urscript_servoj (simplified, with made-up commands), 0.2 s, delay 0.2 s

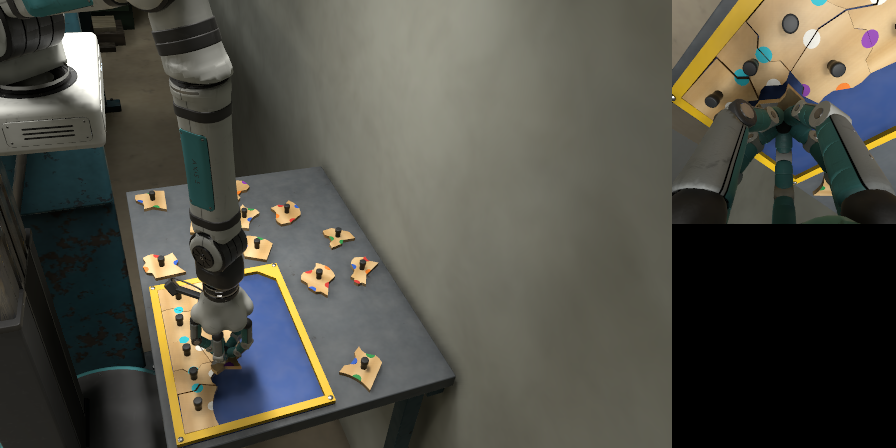R joints 50 61 116 -2 3 -46, 311 -300 919, 0 0 -100, 100 -5 0, 9, tips 0 -13 145, 12 -4 145, 7 10 145, -7 10 145, -13 -4 145. Torso joints 966. Base. Camera 219 -977 1751, 31 73 -62, 94 -32 9
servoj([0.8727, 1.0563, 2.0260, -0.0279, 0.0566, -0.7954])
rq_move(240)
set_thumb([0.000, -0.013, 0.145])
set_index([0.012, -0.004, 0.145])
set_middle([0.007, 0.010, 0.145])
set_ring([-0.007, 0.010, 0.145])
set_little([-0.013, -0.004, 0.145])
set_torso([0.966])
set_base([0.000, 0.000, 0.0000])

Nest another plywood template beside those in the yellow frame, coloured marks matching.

servoj([0.8676, 1.0553, 2.0302, -0.0181, 0.0534, -0.7992])
rq_move(255)
set_thumb([0.000, 0.000, 0.137])
set_index([-0.006, 0.002, 0.133])
set_middle([-0.004, -0.005, 0.133])
set_ring([0.004, -0.007, 0.132])
set_little([0.005, 0.002, 0.133])
set_base([0.000, 0.000, 0.0001])
